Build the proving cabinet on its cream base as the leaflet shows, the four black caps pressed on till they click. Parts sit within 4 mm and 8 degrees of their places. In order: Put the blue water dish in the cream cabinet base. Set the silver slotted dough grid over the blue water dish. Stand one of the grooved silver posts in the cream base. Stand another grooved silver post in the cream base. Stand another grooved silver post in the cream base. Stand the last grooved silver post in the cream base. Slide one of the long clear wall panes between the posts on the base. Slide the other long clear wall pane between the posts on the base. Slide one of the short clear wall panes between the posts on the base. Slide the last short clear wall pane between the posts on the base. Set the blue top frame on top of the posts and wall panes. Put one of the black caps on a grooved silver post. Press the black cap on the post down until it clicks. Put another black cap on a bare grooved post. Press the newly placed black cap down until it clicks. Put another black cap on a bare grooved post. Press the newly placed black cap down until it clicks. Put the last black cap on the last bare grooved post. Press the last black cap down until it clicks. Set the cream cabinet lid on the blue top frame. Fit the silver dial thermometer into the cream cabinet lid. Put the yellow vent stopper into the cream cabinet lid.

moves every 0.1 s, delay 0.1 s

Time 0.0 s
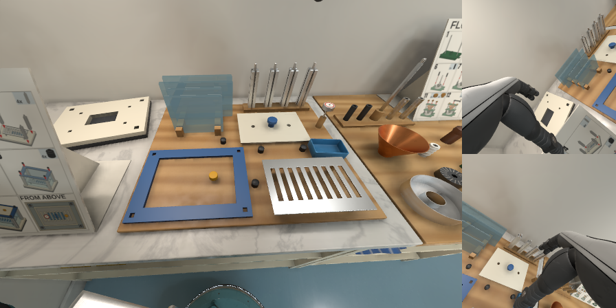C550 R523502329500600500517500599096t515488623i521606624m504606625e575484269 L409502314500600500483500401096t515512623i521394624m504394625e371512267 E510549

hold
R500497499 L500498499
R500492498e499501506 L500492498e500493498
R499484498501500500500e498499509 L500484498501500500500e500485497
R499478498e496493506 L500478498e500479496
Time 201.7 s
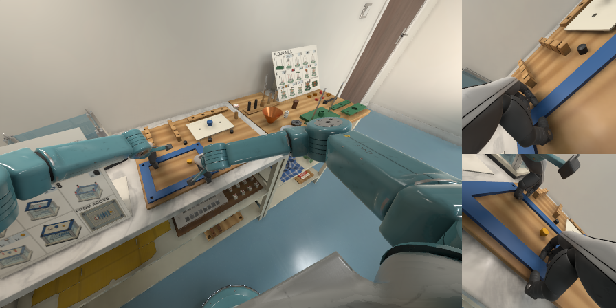C546 R470624346500600501448499585014t518526606i518566608m506543567e556561328 L416624362499600500552500415014t517474607i517434608m506456566e407546277 E478546

R499478500m500500497 L499478500
R498465500500499500500 L497465500i502510496m500499498
R497458500e499477505 L497458500500499500500
R495455501m500501499e497475505 L495455500
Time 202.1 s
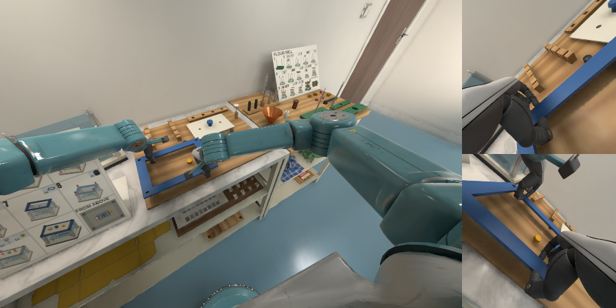C546 R470613346500600500447500585014t518526607i518567608m506543564e556557329 L415613362500600500553500415015t517474607i518434608m506455564e405542276 E478546

R493456501500499500500e495476504 L493455500500499500500
R492456501e494478503 L492456500
R493456502e493476503 L493456500500499500500
R493455502500499500500 L493456499
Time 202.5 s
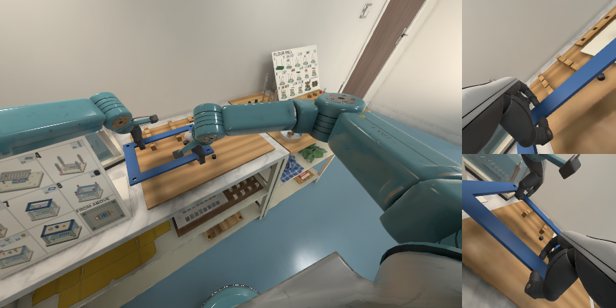C546 R467595346500600501446499584014t518526607i518566608m506544563e555548331 L412595362500600501554501416015t517474607i518434608m506455563e402531274 E478546

R493455502 L492456499499499500500e499478495
R493456501500499500500 L492455500499499500500e502477495
R493456501 L493455500500499500500e502479495
R493456502500499500500 L492456500500499500500e502482495
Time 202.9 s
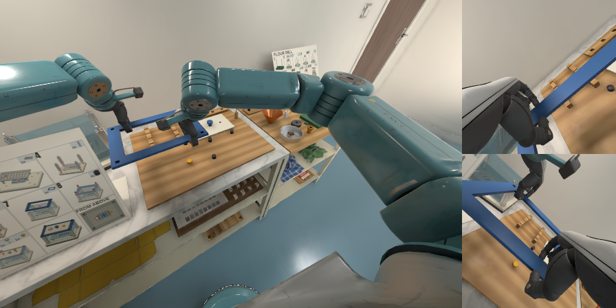C546 R464576347500600500445500584014t518526607i518567608m506544563e551537331 L409576362500600500555500417015t517474607i518434608m506455563e401522271 E478546

R491457502 L491457500500498500500e504485497
R488460502500498500500 L488460499e504485497
R485465502500498500500 L485466499500498500500
R484475503500498500500 L483475499500498500500
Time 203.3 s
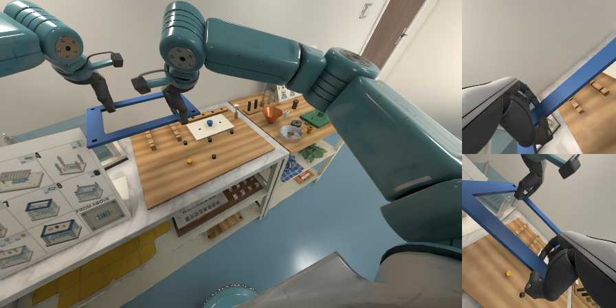C546 R460558348500600500443500582014t518526607i518567608m506544563e546528330 L404558362500600500557500418015t517474607i518434608m506455563e402515270 E478546

R484483503500498500500 L483483499500498500500
R490491502 L489491499
L496497500500499500500
hold
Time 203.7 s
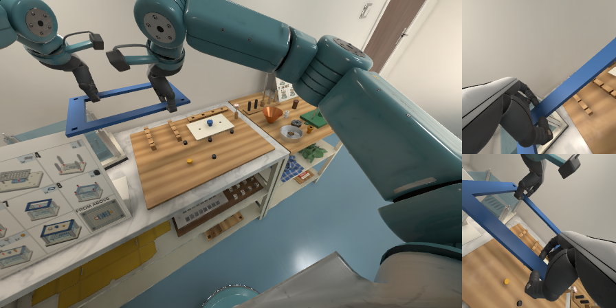C546 R455552349500600500442500581014t518526607i518567608m506544563e540524329 L399552361500600500559500419015t517474607i518434608m506455563e403513269 E478546

hold
hold
hold
R500500500 B502502501
B507509502
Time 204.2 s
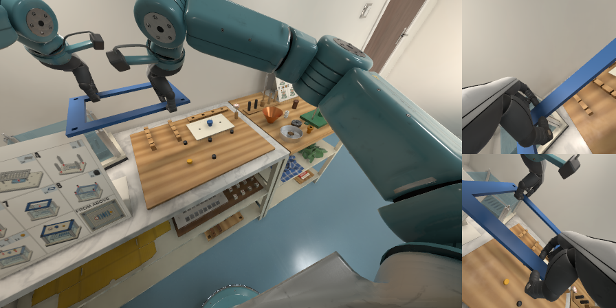C546 R455552349500600500442500581014t518526607i518567608m506544563e540524329 L399552361500600500559500419015t517474607i518434608m506455563e403513269 E478546

B515519504
B523529506
B529537508
B533544509
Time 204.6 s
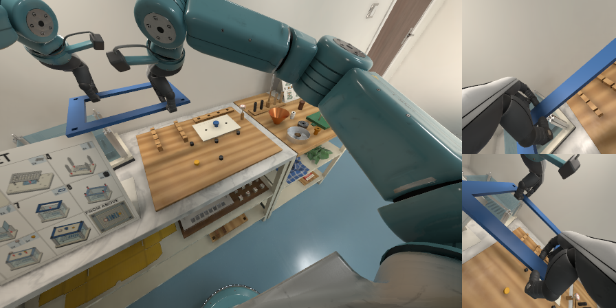C546 R454552349500600500442500581014t518526607i518567608m506544563e539524329 L399552361500600500559500419015t517474607i518434608m506455563e402513269 E478546

B536547510
B538549510
B538548510
B535546510
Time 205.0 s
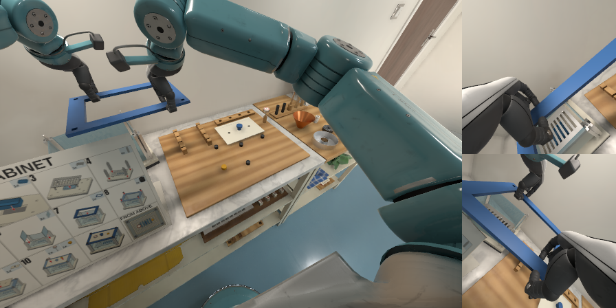C546 R454552349500600500442500581014t518526607i518567608m506544563e540524329 L399552361500600500559500419015t517474607i518434608m506455563e403513269 E478546

B531541509
B527534508
B521526506
L502499500 B513517503
